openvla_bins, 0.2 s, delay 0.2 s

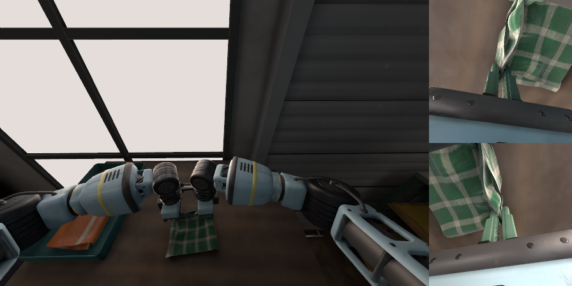R -33 264 539, -1 82 57, -10 -57 81, 7. L -137 271 530, 1 81 58, 10 58 -81, 8. Base. Head 0 38. Camera 555, 0 -79 -61

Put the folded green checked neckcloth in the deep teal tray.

129 118 121 128 128 128 13 128 119 121 128 128 128 9 128 128 128 128 128
